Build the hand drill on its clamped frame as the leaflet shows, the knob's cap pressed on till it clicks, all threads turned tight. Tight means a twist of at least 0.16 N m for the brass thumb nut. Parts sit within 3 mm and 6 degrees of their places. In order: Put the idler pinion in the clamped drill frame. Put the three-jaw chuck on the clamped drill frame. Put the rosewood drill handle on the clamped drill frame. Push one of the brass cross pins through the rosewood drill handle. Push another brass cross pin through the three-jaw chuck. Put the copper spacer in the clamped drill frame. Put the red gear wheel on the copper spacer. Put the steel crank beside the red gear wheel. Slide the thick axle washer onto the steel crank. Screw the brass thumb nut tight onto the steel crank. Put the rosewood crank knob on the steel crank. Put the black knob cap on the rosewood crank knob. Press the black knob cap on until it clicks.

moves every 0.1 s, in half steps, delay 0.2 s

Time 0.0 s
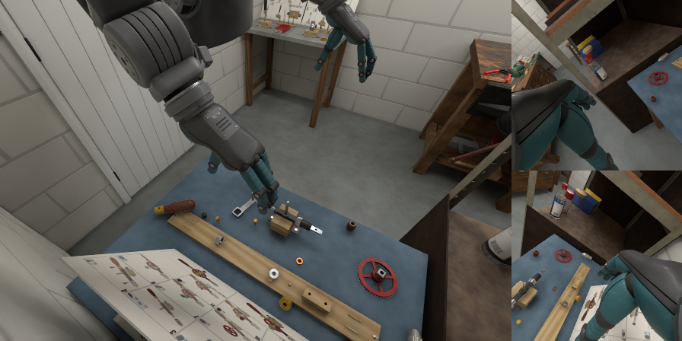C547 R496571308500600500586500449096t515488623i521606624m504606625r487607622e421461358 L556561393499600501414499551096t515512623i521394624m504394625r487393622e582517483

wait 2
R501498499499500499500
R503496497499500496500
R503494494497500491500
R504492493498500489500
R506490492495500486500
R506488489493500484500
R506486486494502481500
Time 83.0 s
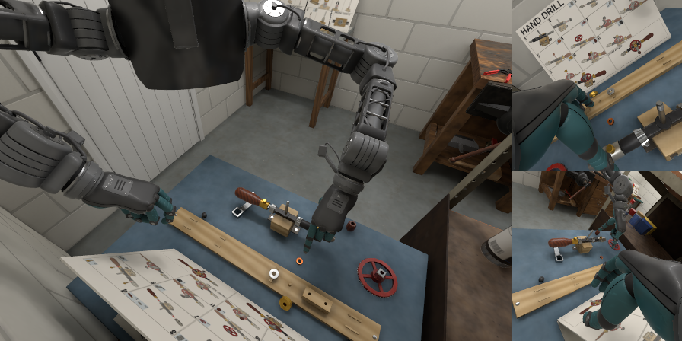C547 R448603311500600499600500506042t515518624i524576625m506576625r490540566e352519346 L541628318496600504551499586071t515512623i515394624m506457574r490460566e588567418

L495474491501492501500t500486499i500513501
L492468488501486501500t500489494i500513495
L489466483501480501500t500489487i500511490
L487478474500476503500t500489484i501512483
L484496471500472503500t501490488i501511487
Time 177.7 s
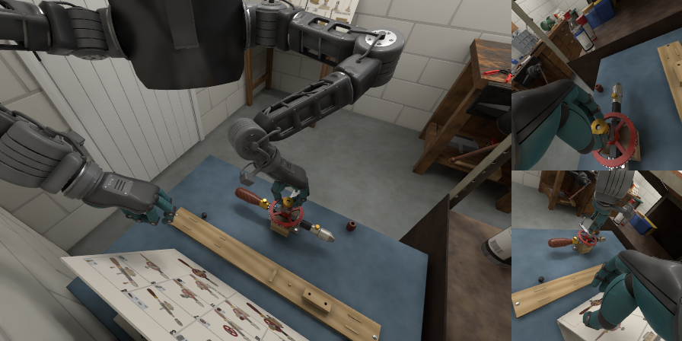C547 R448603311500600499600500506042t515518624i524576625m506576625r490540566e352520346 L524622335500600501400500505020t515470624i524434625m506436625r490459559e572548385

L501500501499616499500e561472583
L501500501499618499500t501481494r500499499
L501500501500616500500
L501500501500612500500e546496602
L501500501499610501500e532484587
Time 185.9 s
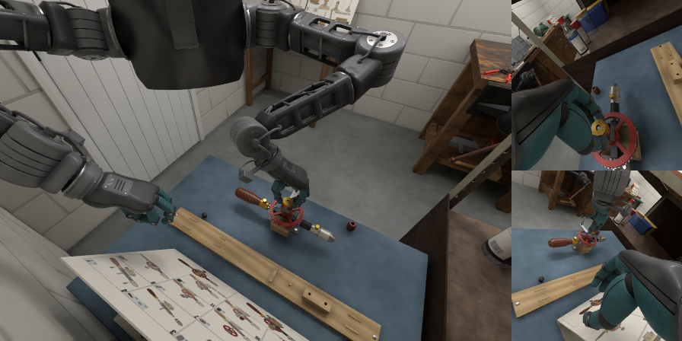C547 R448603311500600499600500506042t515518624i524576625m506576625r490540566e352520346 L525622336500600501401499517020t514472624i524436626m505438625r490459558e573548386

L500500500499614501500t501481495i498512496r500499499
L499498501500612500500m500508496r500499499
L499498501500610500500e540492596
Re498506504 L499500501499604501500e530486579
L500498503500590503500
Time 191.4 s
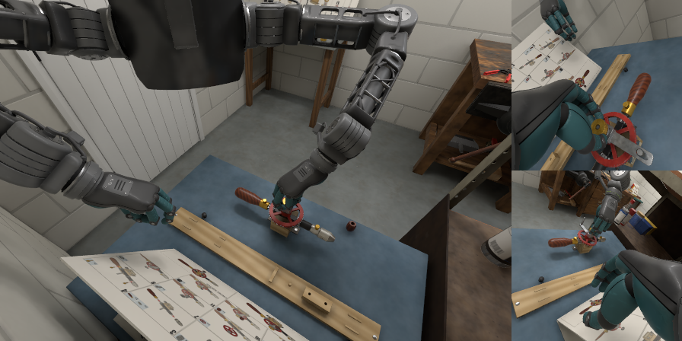C547 R448603311500600499600500506042t515518624i523576625m506576625r490540566e352519346 L525622336499600500590500544021t515470624i524434625m507434625r490459564e590544417

Lt502484495r500500497
Lt502483495i499510497m500507497r500500497
L500500500500510500500t502478492i498512496m500510496
L499500499501538499500t503475490i498514495m500511495r500499497
L499502499500566497500t503474490e482506451
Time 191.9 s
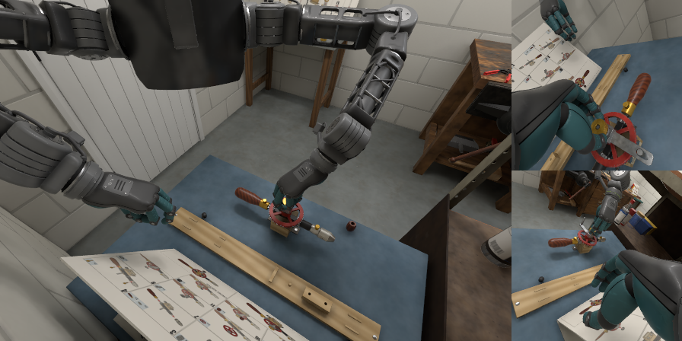C547 R448603311500600499600500506042t515518624i524576625m506576625r490540566e352519346 L525622336499600500590501544020t515470624i524434625m506435625r490459559e590545416

L496502498500580497500i498516495m500512495
L497500500500578500500t500474490m500511496r500499499
L499500501501562501500m500509497
L499502501500546500500
L498502504501538499500t494474490r499499499e483498467
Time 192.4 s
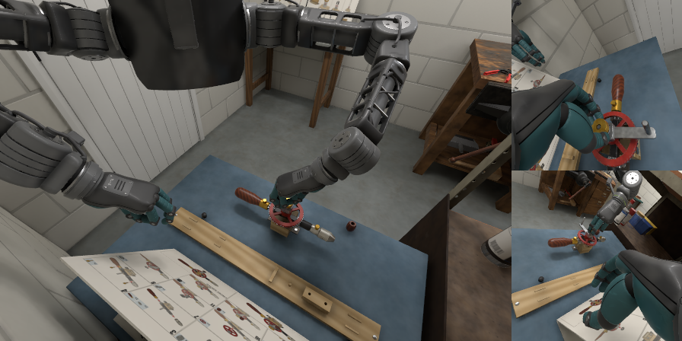C547 R448603310500600499600500506042t515518624i523576625m506576625r490540566e352519346 L525622335500600500599500487019t521469624i523433625m506438624r490458556e584547403

L498500504501538499500
L500500503501538499500
L500502503500538500500t491475490
L498502504500538500500
L498500504501538499500t489475490e480496470
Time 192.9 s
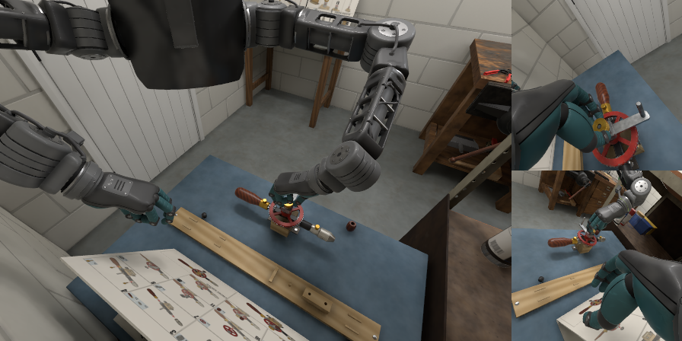C547 R448603310500600499600500506042t515518624i523576625m506576625r490540566e352519346 L525622334500600501591500458017t522469624i523434625m505438624r489457555e581548397

L500502503501538499500
L501500504500534497500
L501500507499522499500t487475489m501504498
Lt485475489
L503502506
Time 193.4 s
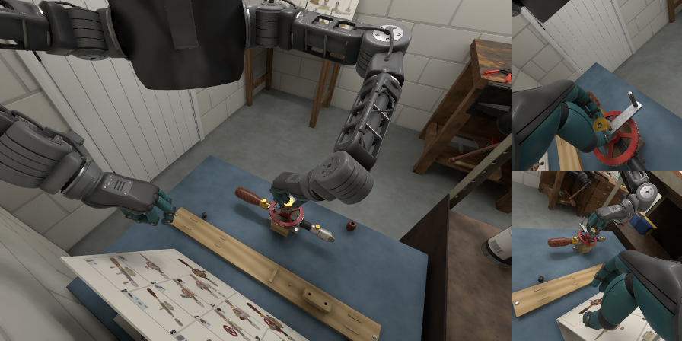C547 R448603310500600499600500506042t515518624i523576625m506576625r490540566e352519346 L524622334500600500572500431017t524469624i523433625m505440624r489457555e576548390

hold
Lt494484495i500510498m501506498
L497500500t499496499i500502499m500502499
Lt501502500i500498500m500499500
Lt500503500i499496500m499497500
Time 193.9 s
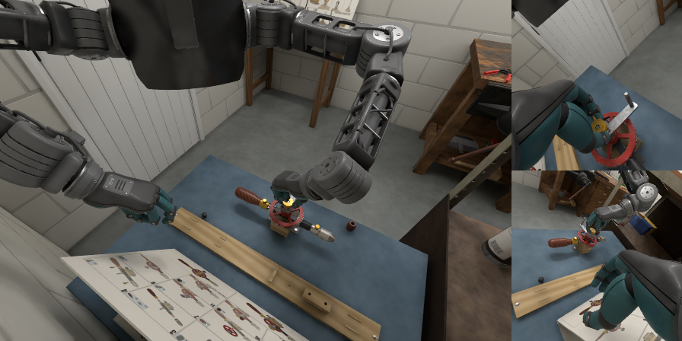C547 R448603311500600499600500506042t515518624i524576625m506576625r490540566e352519346 L525622335500600500571501429019t520469624i523435626m505436625r489457555e576548390

Lt499504500i499495500m500495500
Lt499503500
Li500499500m500498500
Lt500502500r500500501
L501500501500492500500t497502500i501501500m500499500r500502505
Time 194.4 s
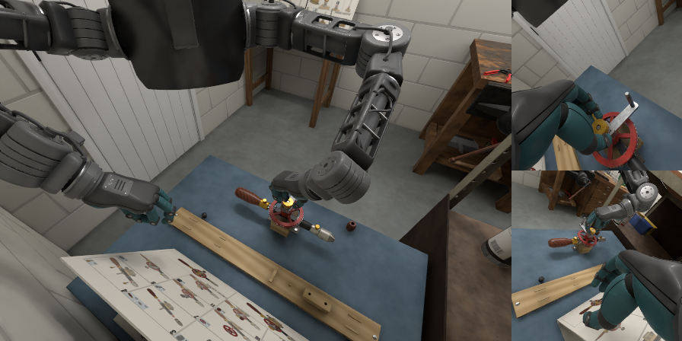C547 R448603311500600499600500506042t515518624i523576625m506576625r490540566e352519346 L525622335500600500570500429029t521474624i522429625m505431625r489457555e576548390

L501502504500468500500t495502500m501499500r500501505
L501502504500442500500t494500500r501502509e531498539
L501502504500430500500t497495499i500503499m501502500r501501506
L501500501500436500500t498496500i500505500m501504500r501501505
L501500501501462501500
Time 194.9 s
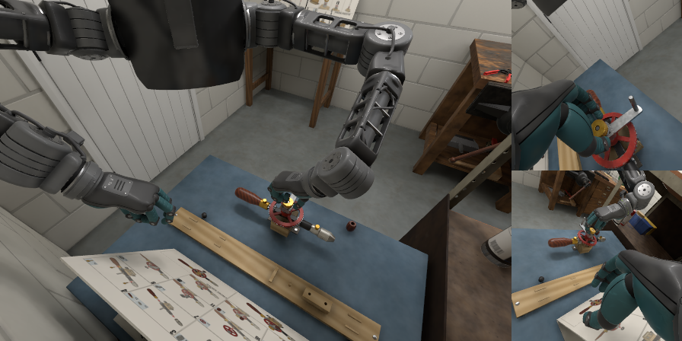C547 R448603311500600499600500506042t515518624i524576625m506576625r490540566e352519346 L525622336500600500584500445031t517476624i523430625m506430625r489458561e579548394

Lt499501501m500504501
Lt500503500i500505500m500499500
hold
Li500505500
Lt501491499i500503499m500505499r500500499
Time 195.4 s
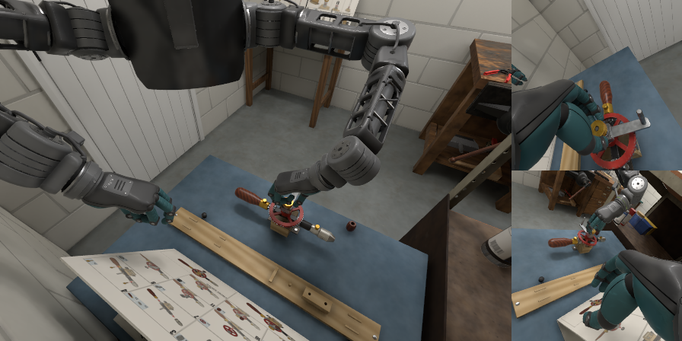C547 R448603311500600499600500506042t515518624i523576625m506576625r490540566e352519346 L525622336500600501596500472025t515475624i524436626m506433625r490459566e583548401

Lt502480495i499508497m499511497r500500497
Lt503473491i498511495m499514495
Lt501482495i498509497m499509497r500500497
L500500500500504500500t502481495i498509497m500510497r500500497
L499500499500518500500t502479493i498510497m500512496e492496486
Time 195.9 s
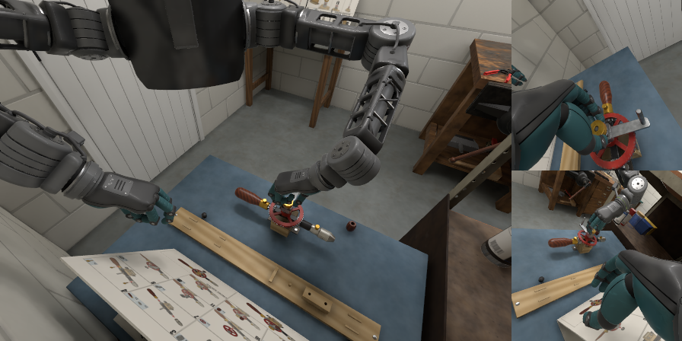C547 R448603311500600499600500506042t515518624i523576625m506576625r490540566e352519346 L525622336500600501596500472019t515471624i524438625m506435625r490459563e583548401

L499500499500530500500t502478492i499511496r500500497
L499500499500534500500t502477492m500512495r500500497
L500500500500536500500t500475491i498513496m500512495
L500500500500536500500t499474491m500512495r499499497e481496471
L500500500500536500500t497474490
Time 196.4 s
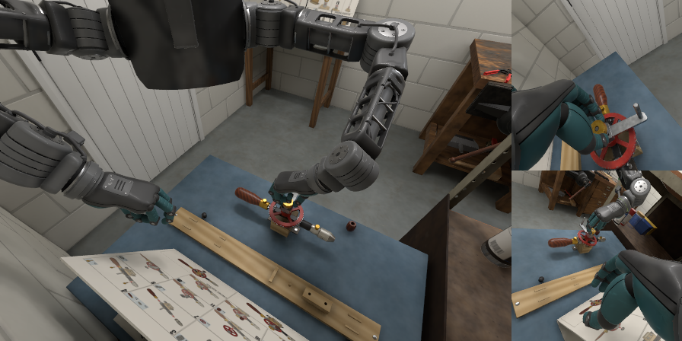C547 R448603311500600499600500506042t515518624i524576625m506576625r490540566e352519346 L525622336500600501588501453018t518471624i524438625m506436625r491459559e580548396

L500500500499538499500i498513495
L499502501499534499500t494475490r500499499
L500500500501520499500
Lt490475490r500499499
hold
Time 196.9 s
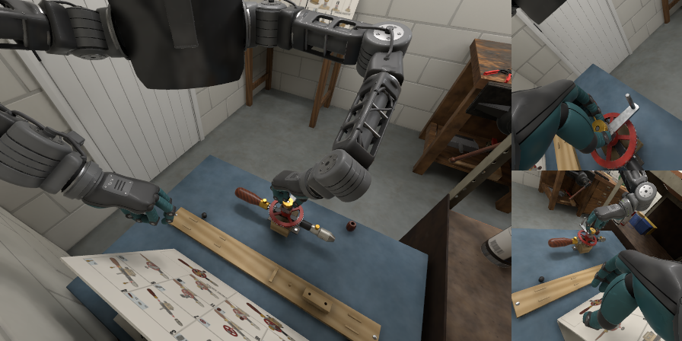C547 R448603311500600499600500506042t515518624i523576625m506576625r490540566e352519346 L525622336500600500570500429017t523470624i523437625m506438624r490458556e576548390

Lt489476490
Lt495484495i499509497m500506497
Lt498496499i500502499m500502499
Lt500502500i500498500m500499500
Lt499504500i500497500m500497500
Lt498505500i500494500m500494500r500501501
Lt494506500m500493500r500501505
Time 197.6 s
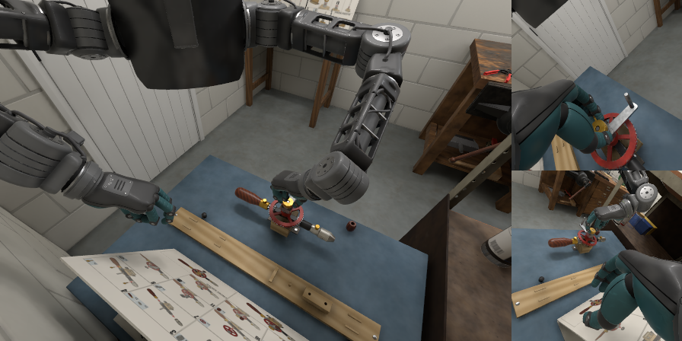C547 R448603311500600499600500506042t515518624i523576625m506576625r490540566e352519346 L525622336500600501569501428021t524472624i523435625m506436624r490457555e576548390

Lt494504501r500501505
Lt495502501m500498501r500501505
L500500500499492501500t497500500r500501505
L500500500499470501500r500501505
L501500501499448501500t499497500r500501504e530496538
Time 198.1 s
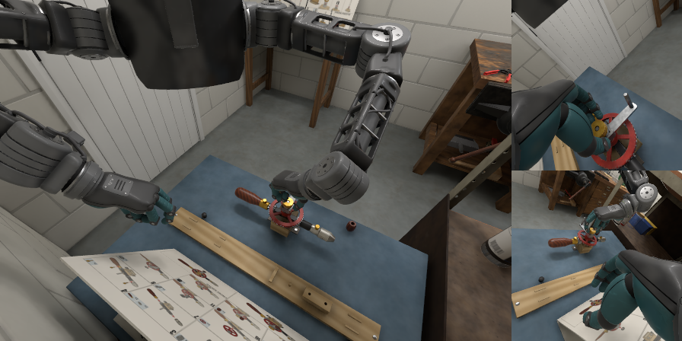C547 R448603311500600499600500506042t515518624i524576625m506576625r490540566e352519346 L525622335500600501571500429032t517477625i523430625m506429625r490459562e576548390

L501500501499438501500t499493499i500502500m500502499r500500501
L501500499499444501500t499496500i500504500m500505500r500500501
L500500500500466500500t499496500i500504500
Lt500502500i500504500m500504500
L500500500t500502500i500504500m500499500
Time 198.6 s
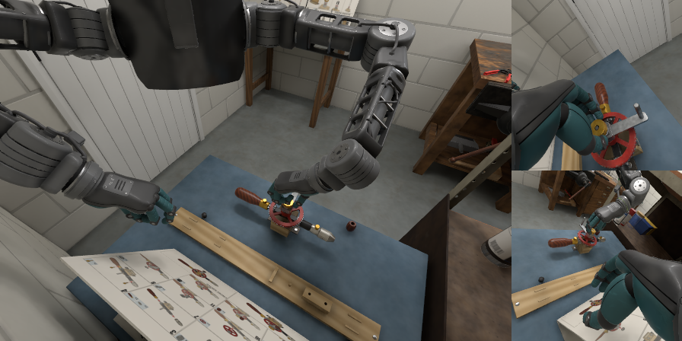C547 R448603311500600499600500506042t515518624i523576625m506576625r490540566e352519346 L525622335500600500593500464025t515472624i523433625m506432625r490460565e582548399

Li500504500
Lt500498500i500501500m500502500
Lt501488497i499505498m500507498r500500498
Lt502478494i499510497m500512496r500500497
Lt502478493i499510496m500511495
Lt502482495i499509497m500510496r500500497
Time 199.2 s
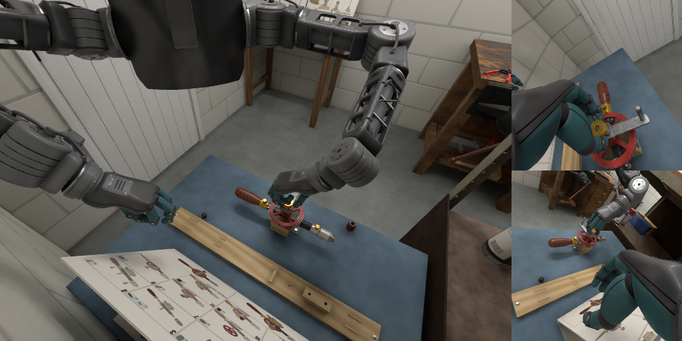C547 R448603311500600499600500506042t515518624i523576625m506576625r490540566e352519346 L525622336500600500594500466021t515472624i523436625m506434625r490460565e583548400

L500500500500506500500r500500497
L500500500500520500500
L500500500500534500500r500499497e484498471
L500500500500542500500
L500500500500542500500t499480493i498509497m499510496r500499497
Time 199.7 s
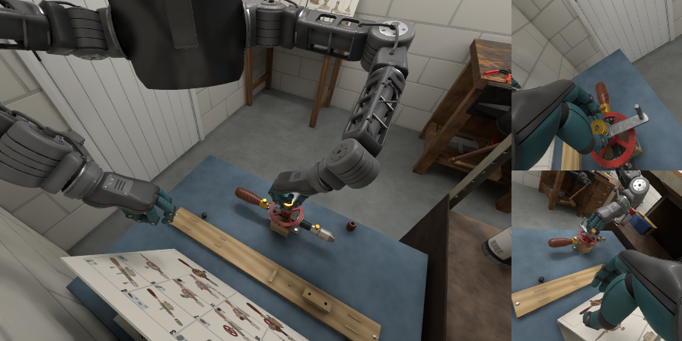C547 R448603311500600499600500506042t515518624i523576625m506576625r490540566e352519346 L525622336500600500591500458020t517471624i524437625m507435625r490460561e581548397

L500500500501542499500t498477492i498511497m499511496r500499497
L500500500501538499500t497475490i498513496m499512495
L500500500500522500500t495475490m500511495r500499498
L501500501500508500500r500499499
Lt492476491
